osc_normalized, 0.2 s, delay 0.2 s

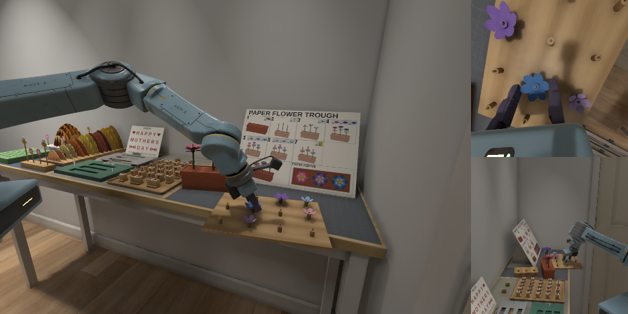R 759 -106 819, 47 -2 -88, -3 -100 1, 46. Camera 538 -556 1084, 33 91 -26, 94 -34 2

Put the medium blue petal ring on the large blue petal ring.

[-0.022, 0.100, 0.144, 0.000, -0.001, -0.044, -0.28]
